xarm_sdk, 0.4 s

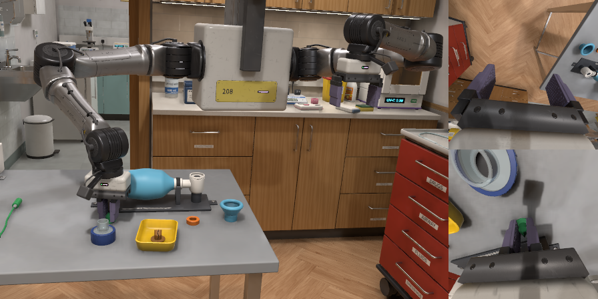R 454 -445 19, 0 0 -100, -30 -95 0, 15. L 479 155 301, 0 0 -100, 0 -100 0, 94. Base. Camera 1420 -442 474, -92 26 -29, 26 97 6
right.set_servo_cartesian([454.1, -445.1, 18.7, -179.9, 0.0, -17.7])
right.set_gripper_position(133)
left.set_servo_cartesian([478.5, 154.9, 301.1, 180.0, 0.0, 0.0])
left.set_gripper_position(850)
base.move(0.0, 0.0, 0.0)

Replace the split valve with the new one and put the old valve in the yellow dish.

right.set_servo_cartesian([453.0, -443.1, 53.2, -179.9, 0.0, -17.2])
right.set_gripper_position(0)
base.move(0.0, -0.1, 0.0)
